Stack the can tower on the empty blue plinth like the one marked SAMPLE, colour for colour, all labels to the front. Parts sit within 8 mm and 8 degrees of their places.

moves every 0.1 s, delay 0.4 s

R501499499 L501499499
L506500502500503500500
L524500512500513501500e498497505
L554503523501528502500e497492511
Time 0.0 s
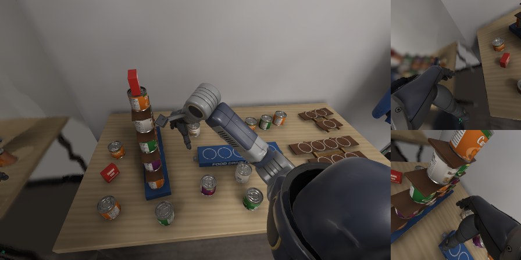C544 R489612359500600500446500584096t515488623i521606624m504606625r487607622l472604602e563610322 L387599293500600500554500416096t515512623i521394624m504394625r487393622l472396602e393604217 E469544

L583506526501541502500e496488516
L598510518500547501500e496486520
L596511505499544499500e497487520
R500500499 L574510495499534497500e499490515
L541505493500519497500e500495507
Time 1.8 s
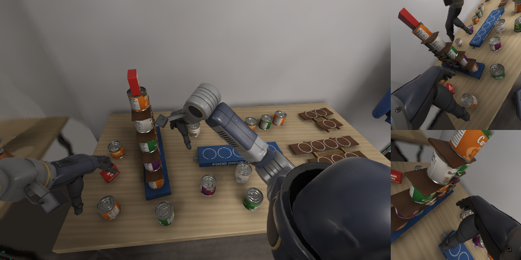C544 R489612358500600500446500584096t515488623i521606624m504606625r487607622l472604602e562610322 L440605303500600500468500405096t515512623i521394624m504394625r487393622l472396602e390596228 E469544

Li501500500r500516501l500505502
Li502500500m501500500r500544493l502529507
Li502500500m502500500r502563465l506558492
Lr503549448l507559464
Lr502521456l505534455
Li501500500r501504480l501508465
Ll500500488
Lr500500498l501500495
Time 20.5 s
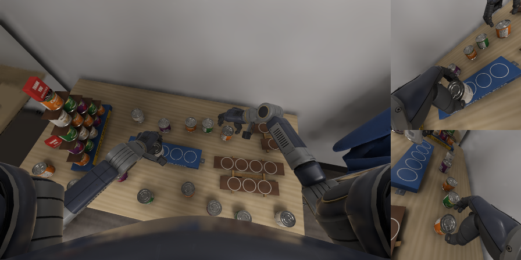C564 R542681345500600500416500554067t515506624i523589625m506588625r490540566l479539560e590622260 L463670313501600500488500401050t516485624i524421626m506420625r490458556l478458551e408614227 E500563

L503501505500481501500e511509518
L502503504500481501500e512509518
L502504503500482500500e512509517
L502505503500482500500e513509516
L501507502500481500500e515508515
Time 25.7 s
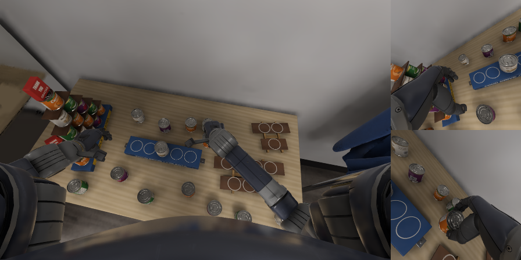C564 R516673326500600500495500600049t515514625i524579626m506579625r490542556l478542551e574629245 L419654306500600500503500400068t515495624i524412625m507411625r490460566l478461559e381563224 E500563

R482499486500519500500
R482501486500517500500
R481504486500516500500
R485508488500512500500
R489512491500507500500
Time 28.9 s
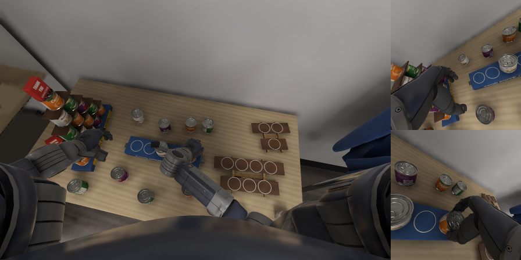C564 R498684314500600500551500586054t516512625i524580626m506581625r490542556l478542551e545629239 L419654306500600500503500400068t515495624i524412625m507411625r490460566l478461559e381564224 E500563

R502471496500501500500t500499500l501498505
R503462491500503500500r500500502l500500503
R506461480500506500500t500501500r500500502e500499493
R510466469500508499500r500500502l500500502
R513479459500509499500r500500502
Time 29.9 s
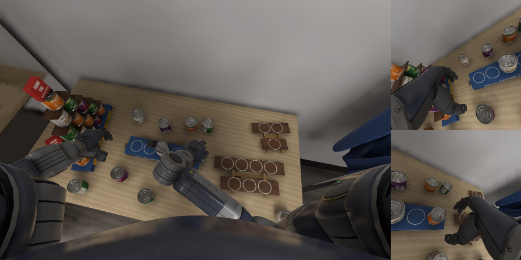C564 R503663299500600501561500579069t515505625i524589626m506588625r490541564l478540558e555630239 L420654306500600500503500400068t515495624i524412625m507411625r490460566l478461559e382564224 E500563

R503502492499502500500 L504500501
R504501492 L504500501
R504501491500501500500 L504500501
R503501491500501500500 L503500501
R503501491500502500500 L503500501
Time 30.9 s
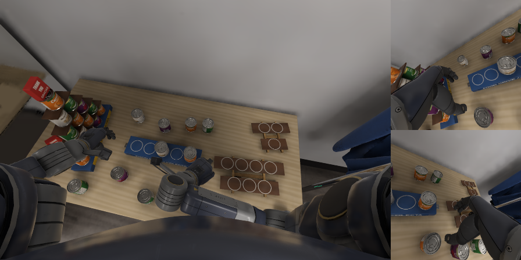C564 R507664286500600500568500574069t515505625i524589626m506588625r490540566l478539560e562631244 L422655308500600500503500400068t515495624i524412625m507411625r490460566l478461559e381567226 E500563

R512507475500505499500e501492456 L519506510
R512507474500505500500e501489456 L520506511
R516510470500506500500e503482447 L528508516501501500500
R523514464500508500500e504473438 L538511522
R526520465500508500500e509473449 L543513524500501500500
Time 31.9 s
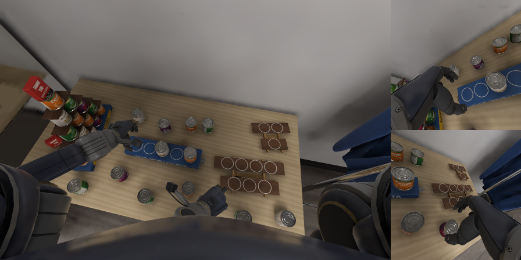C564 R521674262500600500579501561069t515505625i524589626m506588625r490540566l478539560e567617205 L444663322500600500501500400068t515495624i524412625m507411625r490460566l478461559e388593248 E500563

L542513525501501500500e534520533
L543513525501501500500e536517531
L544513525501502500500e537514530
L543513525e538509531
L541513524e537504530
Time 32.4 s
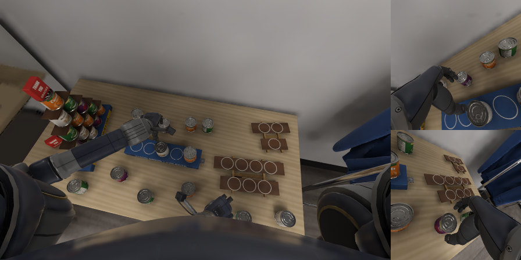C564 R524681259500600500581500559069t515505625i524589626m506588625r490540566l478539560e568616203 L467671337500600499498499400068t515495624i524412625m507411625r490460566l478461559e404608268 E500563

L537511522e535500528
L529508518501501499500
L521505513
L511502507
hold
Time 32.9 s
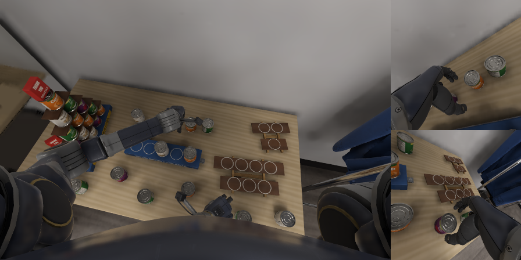C564 R524681259500600500581500559069t515505625i524589626m506588625r490540566l478539560e568616203 L490679350500600499496499400068t515495624i524412625m507411625r490460566l478461559e424612285 E500563

L500499500501500500500
L500499500
hold
hold
hold
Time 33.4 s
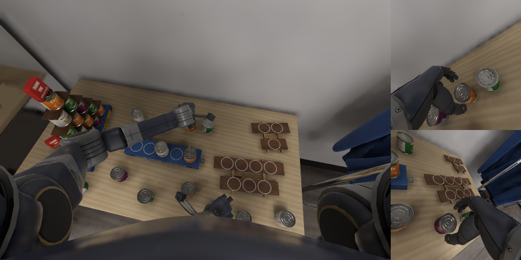C564 R524681259500600500581500559069t515505625i524589626m506588625r490540566l478539560e568616203 L497681355500600499496499400068t515495624i524412625m507411625r490460566l478461559e430611289 E500563

hold
R499500499 L499499499
hold
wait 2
L500507500
L500515500500501500500
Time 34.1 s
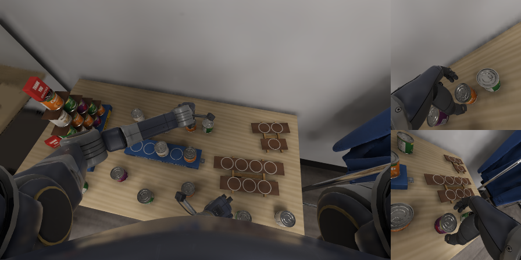C564 R524681259500600500581500559069t515505625i524589626m506588625r490540566l478539560e567616203 L497681356500600500496500400068t515495624i524412625m507411625r490460566l478461559e430611289 E500563

L500518499
L499517499
L500514499
L500509499
L500504499
hold
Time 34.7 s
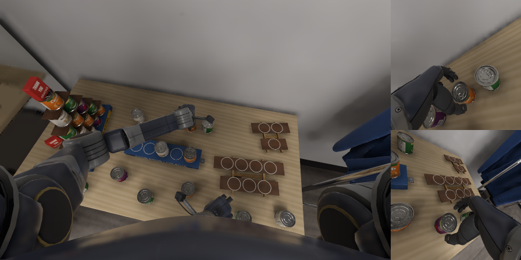C564 R523681259500600500581500559069t515505625i524589626m506588625r490540566l478539560e567616203 L497687356500600500495500400068t515495624i524412625m507411625r490460566l478461559e432613288 E500563

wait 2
L500500500t500492500i500508500m500508500
L500501500t500488500i500512500m500512500
Lt500489500i500512500m500512500
L500500499t500490500i500512500m500512500
Lt501489499i499505500m500504499r500500499l501500499
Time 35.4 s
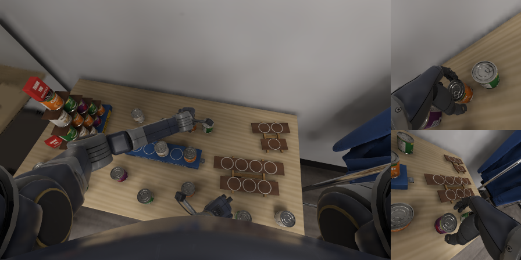C564 R523681259500600500581500559069t515505625i524589626m506588625r490540566l478539560e567616203 L497691356500600500495500400068t515495624i524412625m507411625r490460566l478461559e433614288 E500563

L500499499t502475496i498509498m499509497r500500497l501500497
L500492499t503463491i498514497m499513495e496497503
L499482499t503465491r500500497e491495503
L494471496t502464490i498520496m500518495r500500497l501500498e484495499
L486464493i498520496l501500498e477495494
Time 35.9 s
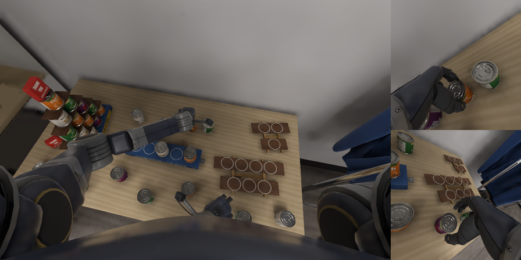C564 R523681259500600500581500559069t515505625i524589626m506588625r490540566l478539560e567616203 L497691356500600500495500400052t515488625i524422626m507422626r490460565l479461559e433614288 E500563

L475466488r500500497l500500498e470496486
L464474483r500500497l500500498e465497478
L457483481500499500500e463497472
L455491480r500499497l500499498e464496469
L454497479500499500500e466493467
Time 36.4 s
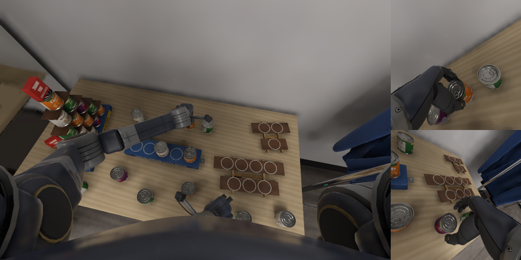C564 R523681259500600500581500559069t515505625i524589626m506588625r490540566l478539560e567616203 L492678354500600500495500400049t515485625i524421625m506421625r490460561l479461555e423611285 E500563

L454501479e468489466
L454503479499499501500r499499499l500499499e470486467
L454505478e472484468
L454505478500499500500e474481468
L455505479500499500500r500498499l500499499e476479469
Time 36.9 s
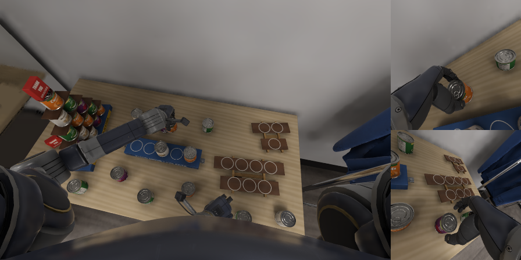C564 R524681259500600500581500559069t515505625i524589626m506588625r490540566l478539560e568616203 L469672343501600501497501400049t515485624i524421625m506421625r491459557l479460552e404608267 E500563

L458505480e480479472
L462504482e484480476
L471502487500499500500e489484483
L481501491
L491501495
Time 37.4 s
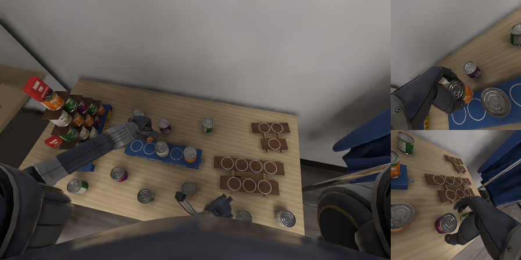C564 R524681259500600500581500559069t515505625i524589626m506588625r490540566l478539560e568616203 L444675331500600500498500400049t515485624i524421625m506421625r490457556l478458551e391598249 E500563

hold
hold
hold
hold
hold
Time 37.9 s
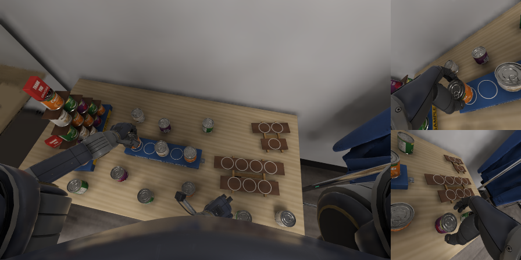C564 R524681259500600500581500559069t515505625i524589626m506588625r490540566l478539560e568616203 L433677326500600500499500400049t515485624i524421625m506421625r490457556l478458551e388593243 E500563

L502498499
hold
L502499500
hold
hold
R501508500500499501500 L500503499
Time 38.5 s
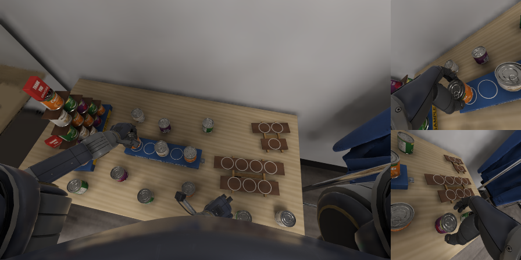C564 R524681259500600500581500559069t515505625i524589626m506588625r490540566l478539560e568616203 L433677326500600500499500400049t515485624i524421625m506421625r490457556l478458551e388593243 E500563

R502516500500498501500 L500508499
R502518500501498500500 L501510499
R501517499 L501509499
R501514499500499500500 L501507499
R500510500 L500505499
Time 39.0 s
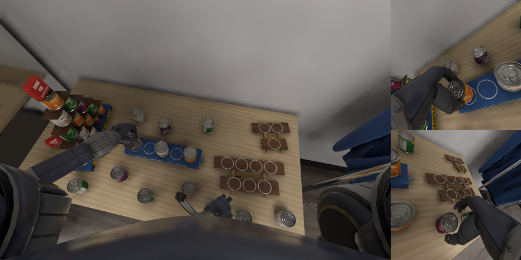C564 R524684259500600500580500560069t515505625i524589626m506588625r490540566l478539560e568616204 L433679326500600500499500400049t515485624i524421625m506421625r490457556l478458551e389594243 E500563

hold
R501501499
L502499499
R501500499
hold
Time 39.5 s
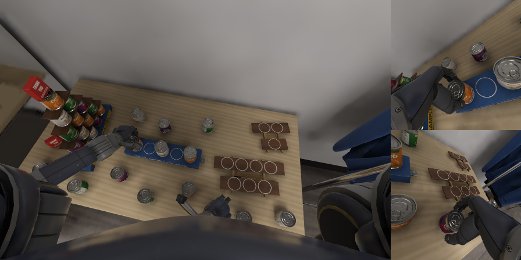C564 R524691259500600500579500561069t515505625i524589626m506588625r490540566l478539560e568618205 L433683326500600500499500400049t515485624i524421625m506421625r490457556l478458551e390597242 E500563

Le506508491
Le514518482
Le519522478
Le521522479
Le523522480
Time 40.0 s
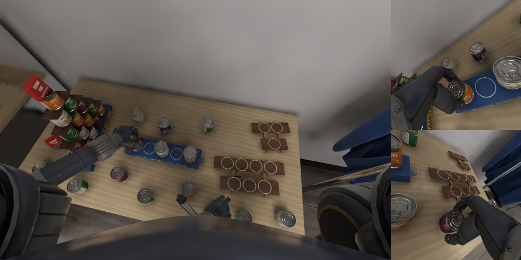C564 R524691259500600500579500561069t515505625i524589626m506588625r490540566l478539560e568617205 L433683326500600500499500400049t515485624i524421625m506421625r490457556l478458551e391598241 E500563

Le526521481
Rt500508500i500493500m500492500 L501501500t501482497i499510499m500509498e521516488
R501501500t500511500i500490500m500488500 L501504500t499500500i500501500m500501500e508506497
R501502500t500511500i500490500m500488500 L500504499t500501500i500498500m500499500e499500502
Rt500510500i500489500m500499500 L500502499t500502500i500497500m500497500
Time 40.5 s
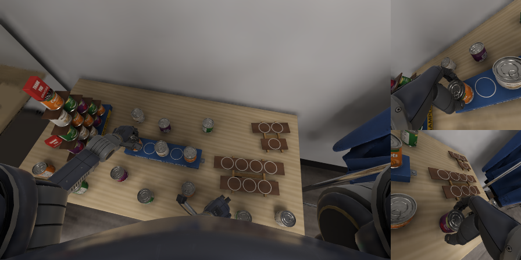C564 R524691259500600500579500561069t515505625i524589626m506588625r490540566l478539560e568617205 L433683326500600500499500400049t515485624i524421625m506421625r490457556l478458551e403610230 E500563

Rt500505499i500498499m500497499 Lt500503500i500496500m500496500
R500500499t501518497i499493498m500491497r500500498l501501498 Lt500508500i500492500m500492500r500501502l500501501
R500495499t502530493i498487497m500484495r500500497 L501494500t500508500i500492500m500492500r500504504l501503503e496496502
R500486500t502533492i498484497m499483495l501500497 L501485500t501505500i500496500m500495500r500501505l500501504e491492503
R497477505500497500500t502535491i498482497m499481495r500500497l501500497 L501476500500502500500m500499500r500501503l500501503e484486504
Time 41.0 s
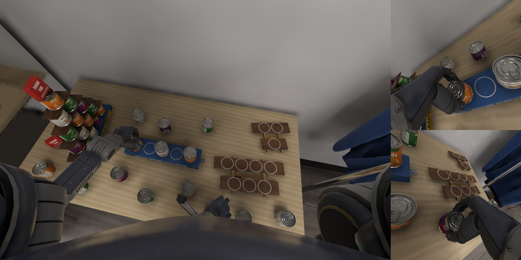C564 R524691259500600500579500561052t515513625i524579626m506581626r490540566l478539560e568618206 L433684326500600500499500400056t515489624i524418626m506418626r490457556l478458551e405611229 E500563

R491471513500493500500r500500497 L501470499500507500500t500499500r500499505l501501506e477478507
R486471520500488500500l500500498 L500472498500513500500t500499500e471469511
R483477525500483500500r500500497l500500498 L500479497500517500500
R482482527500481500500 L501487490500519500500r500500502
R481485527500481500500r500501497l500501498 L502495479500520500500
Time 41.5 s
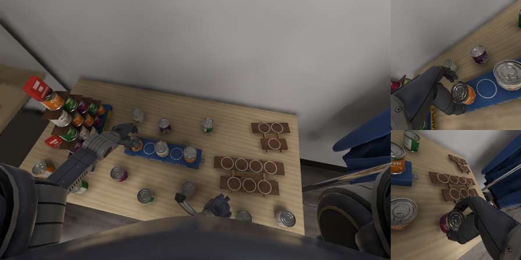C564 R522683262500600500576500565049t516514624i524578625m505579625r490540562l479540556e568618206 L433675326500600500494500400069t515496625i524411626m506411626r490459561l478460556e398605231 E500563

R481486528501481501500 L501499471500520500500r500501501
R481488528501481501500 L501501468500519500500r500501501
R483490525500483500500r500501498l500501498 L501501472500517500500
R487493519500486500500 L500500479499513500500
R490494515501489501500 L500500483499511500500
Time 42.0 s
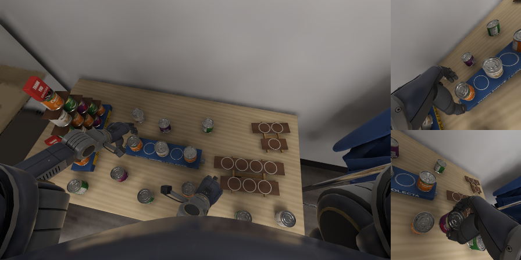C564 R511673276500600500550500587049t516514624i523578625m505579625r490541558l478540553e568623216 L433669317500600500460500408069t515495625i524411626m506411626r490459565l479461559e383582236 E500563

R491495514501491501500r500501499l500501499 L502500483500510499500e498477519
R492495512500492500500 L501500485500508500500e499487507
R493496510500493500500e498503507 L499500488500506501500e499496498
R494496508500494500500e499503509 L501500490500506500500e500502490
R495496507500495500500e500503509 L502500491500506499500e500509481
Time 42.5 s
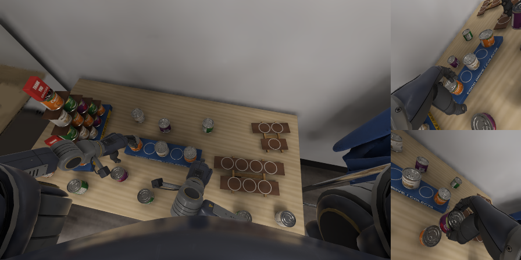C564 R503669287500600500526500596049t516514624i523578625m505579625r490542556l478542551e567627224 L434670306500600500438500422069t515495625i524411626m506412626r490460566l479461559e378564247 E500563

R495497507501495501500e500502508 L503499491500506499500e502514475
R496497507501495501500e499502507 L502499490500505500500e503513476
R496496507500495500500e498502508 L502499490500505500500e503510480
R492495513500491500500 L501500488500505500500e503507482
R485493521500485500500 L501500483500505500500
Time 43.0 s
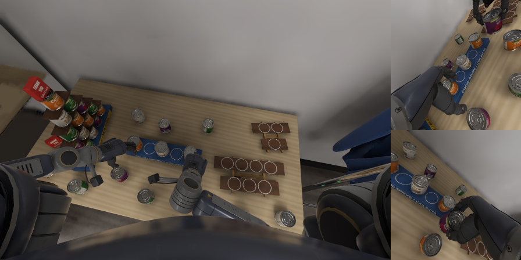C564 R499668292500600500515500599049t516514624i523578625m505579625r490542556l478542551e566628230 L434670301500600500430500429069t515495625i524411626m506412626r490460566l479461559e379566240 E500563

R481491527500482500500 L501500484500504500500
R480491529500481500500 L501500491
R480493530500482501500
R480496531500483501500t501535490m501482495r499501500
R483502526501487501500 L501499500
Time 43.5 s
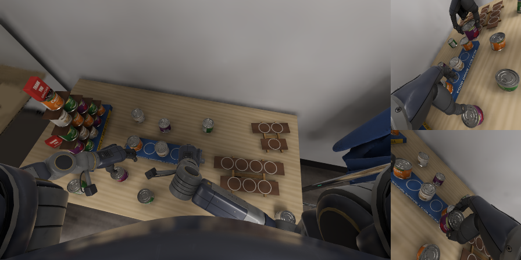C564 R492665301500600500493500600049t516514624i523578625m505579625r490542556l478542551e563630240 L434670294500600500424500435069t515495625i524411626m506412626r490460566l479461559e381569229 E500563

R488508518501493501500
R493509508
R498504502
R501500499500500500500
hold
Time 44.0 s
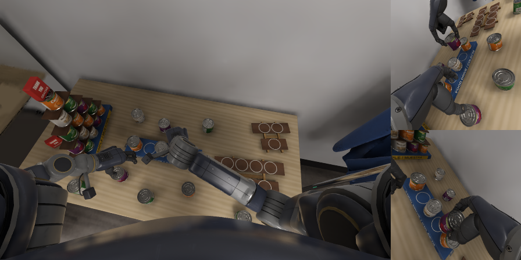C564 R482665315500600500467500594049t515514624i524578625m507579625r490543556l478542551e561630256 L434671293500600500424500435069t515495625i524411626m506412626r490460566l479461559e381569228 E500563

hold
hold
hold
L500500499
hold
hold
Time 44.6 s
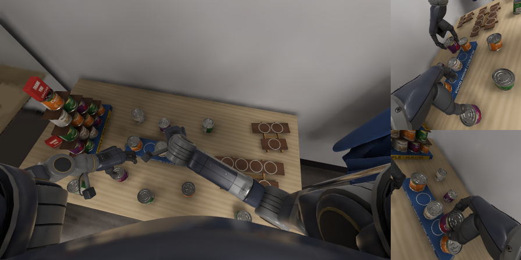C564 R481667316500600500467500594049t515514624i524578625m507579625r489543556l478542551e560630257 L434670293500600500424500435069t515495625i524411626m506412626r490460566l479461559e381569229 E500563

hold
R501508499
R501518499t503535491m499481495
R502523499
R502523499
R501521499
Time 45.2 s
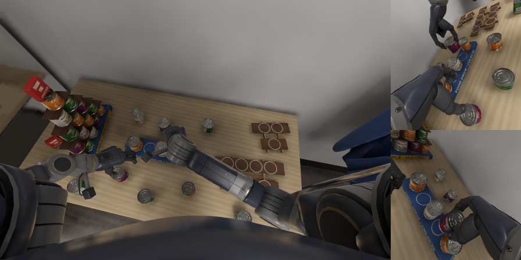C564 R481667316500600500467500594049t515514624i524578625m507579625r489543556l478542551e560630257 L434671293500600500424500435069t515495625i524411626m506412626r490460566l479461559e381570228 E500563

R501518499
R501514499
R501509499
hold
R500500499
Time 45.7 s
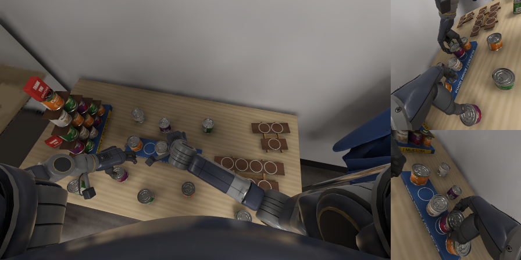C564 R482679316500600500467500594049t515514624i524578625m506579625r489543556l478542551e561630254 L434671293500600500424500435069t515495625i524411626m506412626r490460566l479461559e381570228 E500563

hold
hold
R501502499t502527494i499487498m500486497 L505502493500503500500e499499503
R501505499t501509499i500496500m500495499 L510504486500507501500e500501501
Rt500499500i500501500m500501500 L513505483500512501500e502507497
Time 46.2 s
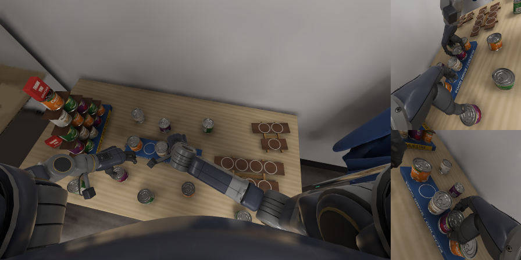C564 R482683316500600500467500594049t515514624i524578625m506579625r489543556l478542551e561630254 L434671293500600500424500435069t515495625i524411626m506412626r490460566l479461559e381570228 E500563

R501501499t500498500i500502500m500502500 L514506482500516500500e503510497
Rt500497500i500503500m500503500 L513507482500519500500e502510501
R501499499t500496500i500504500m500504500 L513507482500520500500e502510505
R501491499t500491500i500510500m500509500r500498504l501498503 L514507483500519500500e501509508
R502482500t500493500i500507500m500507500r500499503l501497505 L513507482500519500500e500506511
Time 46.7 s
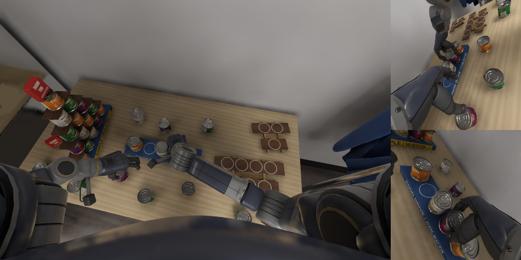C564 R481684316500600500467500594054t515512624i524580625m506581625r489543556l478542551e561630255 L439673287500600500414500449069t515495625i524411626m506412626r490460566l479461559e381572228 E500563

R505471500t500496500i500503500m500503500r500498507l501498506 L513507481500519500500e502510509
R510462501500502500500t500501500r500500504 L514506482499519500500e503513504
R522463505500504500500t500501500r500500504l500500504 L513506482500519500500e504514502
R534471508500506500500r500500502l500500502 L513506483500518500500e506517499
R544487510500507500500r500500502l500500502 L513506483500513500500e509519489
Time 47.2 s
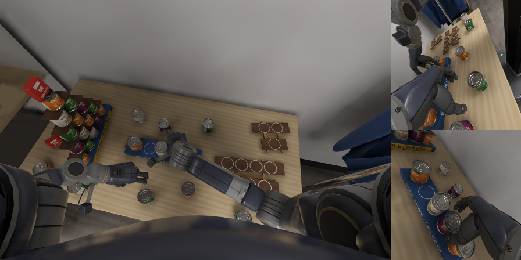C564 R482677316500600500467500594070t515504624i524589625m506589625r490541560l478539555e561630254 L446677277500600500401500484069t515495625i524411626m506412626r490460566l479461559e382576232 E500563

R548501511500507500500 L511505486500508500500e512520481
R549510509500507500500r500499501 L507503491e509514485
R549515505500507500500r500499501 Le504506495
R549517500500507499500
R549516496500507499500r500500501
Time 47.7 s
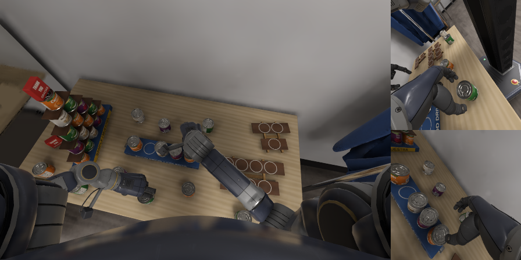C564 R501666322499600500477500597068t515505624i524588625m506589625r490541565l478539559e561631241 L452681269500600500401500512069t515495625i524411626m506412626r490460566l479461559e386586228 E500563

R549516491500508500500
R548516487501508500500
R547516484501507500500
R546516481500507500500
R545515479500507499500
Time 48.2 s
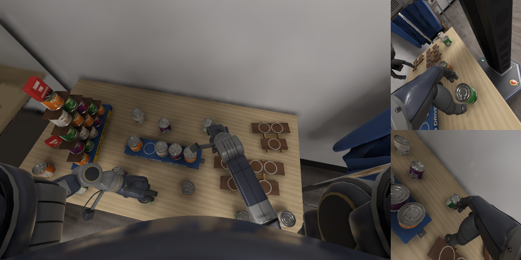C564 R527675322500600499491501600068t515505624i524588625m506589625r490541566l478539559e556627222 L453681268500600500401500512069t515495625i524411626m506412626r490460566l479461559e387587226 E500563

R544515478500507499500
R541514478500506500500
R537512479500504500500
R529509483500502500500
R520507488
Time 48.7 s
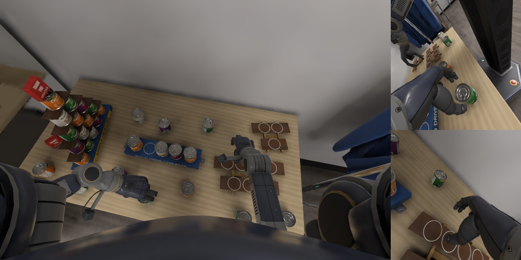C564 R552683313500600500504500600068t515505624i524588625m506589625r490541566l478540559e552621210 L453681269500600500401500512069t515495625i524411626m506412626r490460566l479461559e387587226 E500563

R510503494
R503501498
hold
hold
R500500500500501500500
